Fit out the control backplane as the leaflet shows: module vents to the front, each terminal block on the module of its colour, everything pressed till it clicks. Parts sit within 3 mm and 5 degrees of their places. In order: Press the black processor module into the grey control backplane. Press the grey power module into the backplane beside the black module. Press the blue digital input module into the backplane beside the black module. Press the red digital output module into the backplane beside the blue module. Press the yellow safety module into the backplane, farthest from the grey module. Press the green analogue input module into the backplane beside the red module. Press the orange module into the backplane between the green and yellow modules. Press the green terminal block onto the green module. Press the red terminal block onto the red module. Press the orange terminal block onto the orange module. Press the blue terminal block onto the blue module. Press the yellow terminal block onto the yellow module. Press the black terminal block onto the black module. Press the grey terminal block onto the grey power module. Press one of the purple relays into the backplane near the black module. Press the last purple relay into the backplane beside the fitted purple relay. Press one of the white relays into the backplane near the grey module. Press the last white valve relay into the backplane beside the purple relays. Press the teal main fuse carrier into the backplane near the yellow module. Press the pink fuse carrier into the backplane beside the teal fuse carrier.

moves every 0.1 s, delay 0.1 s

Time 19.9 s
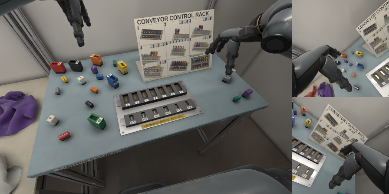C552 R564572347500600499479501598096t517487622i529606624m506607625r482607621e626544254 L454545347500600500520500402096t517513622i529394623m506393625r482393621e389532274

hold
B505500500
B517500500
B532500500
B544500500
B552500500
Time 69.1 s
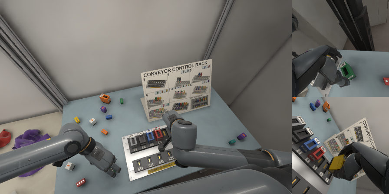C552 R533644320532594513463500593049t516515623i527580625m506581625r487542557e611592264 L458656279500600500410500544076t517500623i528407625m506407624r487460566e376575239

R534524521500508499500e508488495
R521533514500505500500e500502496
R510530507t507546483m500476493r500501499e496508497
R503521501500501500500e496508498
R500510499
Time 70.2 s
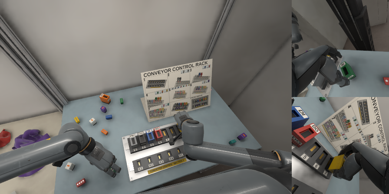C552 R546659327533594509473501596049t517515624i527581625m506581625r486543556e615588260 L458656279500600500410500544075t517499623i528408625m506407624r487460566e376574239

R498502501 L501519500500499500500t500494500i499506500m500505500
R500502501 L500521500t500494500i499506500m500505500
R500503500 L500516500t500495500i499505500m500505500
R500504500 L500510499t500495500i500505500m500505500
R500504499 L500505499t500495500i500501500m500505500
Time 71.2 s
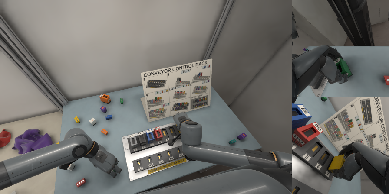C552 R545662327533594509472501596049t517515624i527581625m506581625r486543556e614590260 L458667280500600500410500543052t516488624i527419624m506419625r487460566e379580239

L500500500t505455485r500500497
Lt505454484i498526495m500524493r500500497
Lr500500497
Lr500500497
hold
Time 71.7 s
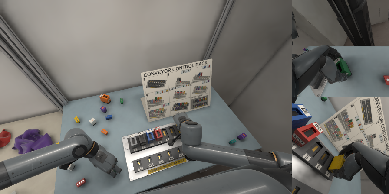C552 R545662327533594509472501596049t517515624i527581625m506581625r486543556e614590260 L458667279500600500410500543049t515485624i527420625m506419624r487460561e379580239

R500504500 L500497500t507454484r500499497
R500508500t505546483 L500493500
R501510500 L500489501
R501511499 L500487501r500499499
R502513499499499500500 L501489501
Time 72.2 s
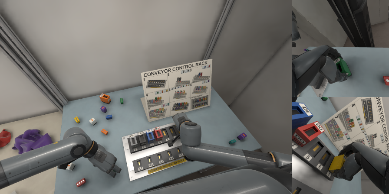C552 R545663328533594509472500596049t516515623i527580625m506581624r486543556e614591260 L458664280500600500410500543049t516485624i527420625m506420624r487459558e378579239

R502515499 L501493502
R502513499 L501496502
R502512499
hold
hold
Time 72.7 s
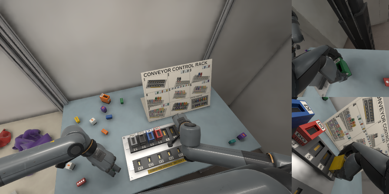C552 R545665328533594510472499596049t515515623i527580625m506581624r486543556e613591260 L459661280500600500410500543049t516485624i527420625m506420624r487458557e378577240

hold
hold
L501500504e500498504
L501500505
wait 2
R501506500t505540488i498479497m500480495 L501490502
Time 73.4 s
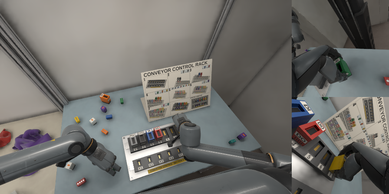C552 R545665328533594510472500596049t515515623i527580624m506581624r486543556e613591260 L459661281500600500410500543049t516485624i527420625m506420624r487458557e378577241

R500500500t502518497i499491499m500491498 L503479503500499500500
R500499500t500499500i500500499m500499500 L509467508500498500500
R500496500i500501500m500501500 L518461512499496500500
R500489500t499499500i500502500m500502500 L531468519500494500500
R499480500t500499500i500502501m500502500 L542480527500491500500
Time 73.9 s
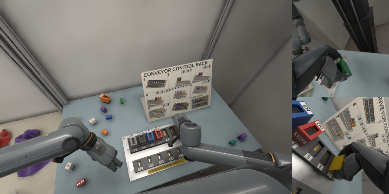C552 R545664327533594509472501596054t516512623i527582624m506582625r486543556e613591259 L463647282500600500408500540049t516485624i527420625m506420624r487458557e376572241

R500468501t500497500i500504500m500504500r500500501e508484506 L548491531500487500500
R500458503t501489499i501509500m500509500r500499505e510479508 L550497532500483500500
R498452508500498501500t501488500i501512500m500513500e510476510 L545500529500478500500
R496449514500495502500t501492500i501508500m500508500r500499505 L539500524501473500500
R493455525499491503500i500502500m500502500r500499505 L532500519501471499500
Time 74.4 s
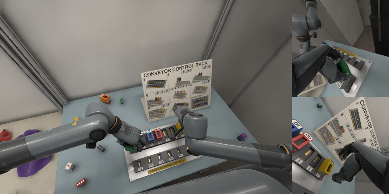C552 R545646329532594510470500595073t516503623i528592625m506592625r487542560e617582262 L487642298499600498401500514049t516485624i527420625m506420624r487458557e388586257

R490464536497487505500i500498500m500498500r500499504 L527500516501471499500
R489479546496483506500t500501500r500499504 L524501516501471500500t508454483r500499499
R489492550496480507500r500499502 L522501515501471500500
R490498541495478508500 L520501513501471500500
R492499524495476508500 L519501511501471500500
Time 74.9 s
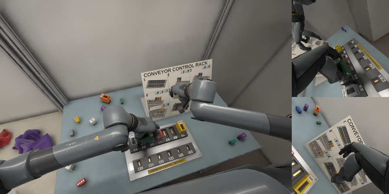C552 R539630349520597511445502584077t517500623i528593625m506593625r487540566e619571274 L503642308500600498408499461049t518485624i527420625m506420624r486457556e401600258

R495499500494476508500 L518501510501471500500
R498500480493476507500 L517500509501471500500
R499502470493478506500 L516500509501471500500
R500505468494481505500 L516501509500471500500t504454483i498526494
R501510476495487503500 L516502510500471501500
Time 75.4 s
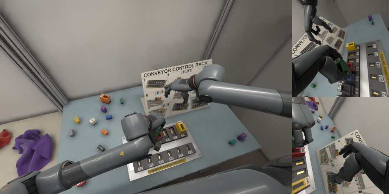C552 R536630348504600505414500552076t517500623i528593625m506593625r487540567e620557277 L513642314501600499442500419049t518485624i527419625m506420624r486457556e419613254

R501512485496493501500 L515501510500472501500
R501508493497497501500 L515501510500472500500
L516502510501471500500e541503504
R500501499 L516505509501471501500e540499507
L516511508500473501500e532494515
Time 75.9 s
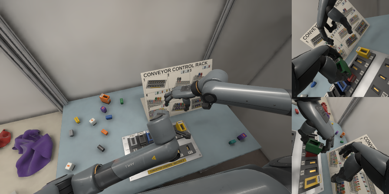C552 R536633340500600500408500540076t517500623i528593625m506593625r487540567e621554275 L521642319502600499493499400049t517485624i527420625m506420624r486457556e441618253

L514524507500478500500e518489522
L510535506500484500500e507488522
L504532504500492500500e500491517
L500522501500497500500e496494512
L499511499e496497507
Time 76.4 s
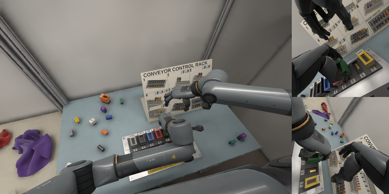C552 R536633340500600499408500540076t517500623i528593625m506593625r487540567e621554275 L528655323501600500528499404049t517485624i527420625m506420624r486457556e450614263

hold
hold
hold
hold
hold
L499499499
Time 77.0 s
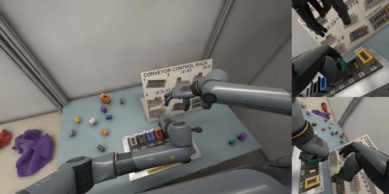C552 R536633340500600499408500540076t517500623i528593625m506593625r487540567e621554275 L528658323501600500529499404049t517485624i527420625m506420624r486457556e449613265

L499499498
hold
hold
hold
L500501499500502500500
L499502498500504500500
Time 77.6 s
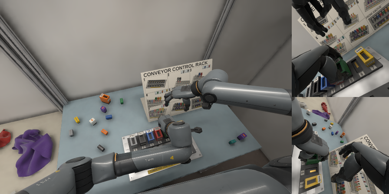C552 R536633340500600500408500540076t517500623i528593625m506593625r487540567e621554275 L527658323501600500529499404049t517485624i527420625m506420624r486457556e449613264

hold
L499502500
L499503500t504454483m500523493
L500504500
L500504500
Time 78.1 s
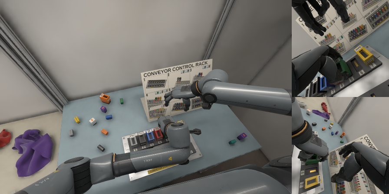C552 R536633340500600500408500540076t517500623i528593625m506593625r487540567e621554275 L527659322501600500525499403049t516485624i527420625m506420624r486457556e448613264

L500503499
L500502499
hold
hold
hold
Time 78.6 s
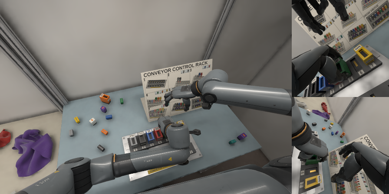C552 R536633340500600500408500540076t517500623i528593625m506593625r487540567e621554275 L527660322501600500526500403049t516485623i527420625m506420624r486457556e448613264

L500505499500500500500
L499509499501499500500
L499511499
L499512499500499500500
L499513499
L499515499
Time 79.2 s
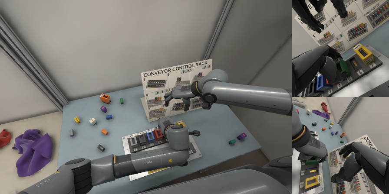C552 R536633340500600500408500540076t517500623i528593625m506593625r487540567e621554276 L527662323501600501527501404049t515485623i527420625m506420624r486457556e449614264

L499513499
hold
hold
L499506500t504464491i498519497m500518496
L500500500t501487499i499507500m500506499
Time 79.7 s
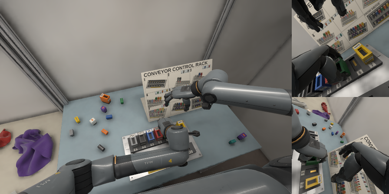C552 R536633340500600500408500540076t517500623i528593625m506593625r487540567e621554276 L528663323502600502527501404049t515485623i527420625m506420624r486457556e449614264

L500498500t500501500i500499500m500499500
L500496500t500501500i500499500
L500490500t500501500i500498500m500498500
L500483500t500501500i500498500m500498500e498496505
L500476500t501505499i501495500m500495500r500501502e498496506
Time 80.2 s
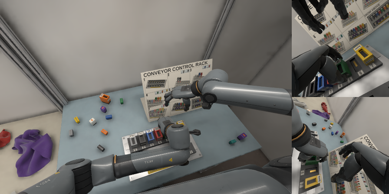C552 R536633340500600500408500540076t517500623i528593625m506593625r487540567e621554276 L527659323501600501527500404056t515489623i527417625m506417625r486457556e448613264

L499473500t501510500i501489500m500490500r500501505e499497505
L498478500t501511500i501488500m500488500r500501505
L498485499t501507500i501493500m500493500r500501505
L499492499i500499500m500498500r500501505
Lt501500500i500502500m500502500r500501504
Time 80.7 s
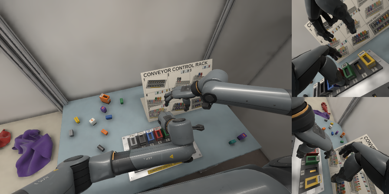C552 R536633340500600499408500540076t517500623i528593625m506593625r487540567e621554275 L527649322501600501527500404078t516500623i528405625m506405625r487459563e448612265

Lr500501503
L500500500
hold
R500502500 L500499500
R500507500e500506501 Le501506502
R500512500e500511501 Le501511503
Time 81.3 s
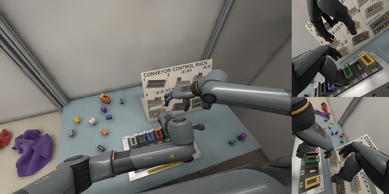C552 R536634340500600500408500540076t517500623i528593625m506593625r487540567e621554275 L527648322501600501527500404076t517500623i528407625m506407625r487460566e448612265

R500515500e500514501 Le502514503
R499516500e500516500 Le502514503
R499516500e500517500 Le502515504
R500514500e500515500 Le502513503
R500511500e500511500 L500500500e502510502
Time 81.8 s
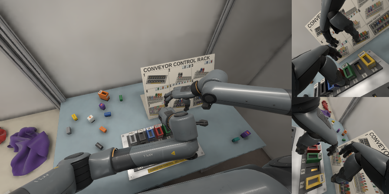C552 R536633340500600499408500540076t517500623i528593625m506593625r487540567e621553276 L527640322501600501527500404076t517500623i528407625m506407625r487460566e449610267

R500507499e500507500 Le502506502
hold
R500501500
hold
hold
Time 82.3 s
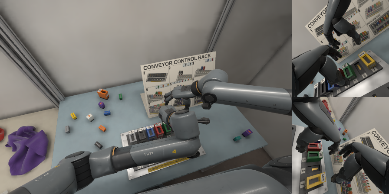C552 R536633340500600499408500540076t517500623i528593625m506593625r487540567e621554276 L527637322501600501527500404076t517500623i528407625m506407625r487460566e449611268

L490501499499498500500
L479502499499495500500
L467502500500492500500
L456503501500490500500
L449504505500488501500e470505489
